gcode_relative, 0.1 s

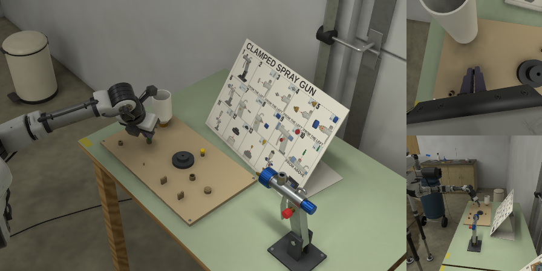R 841 86 37, 45 6 -89, 14 -99 1, 5. Base. Camera -36 -702 1030, 63 42 -65, 55 -83 -1

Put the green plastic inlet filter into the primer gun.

G91 G1 X-0.6 Y-2.7 Z9.0 A0.0 B0.0 C-0.2 S4.4
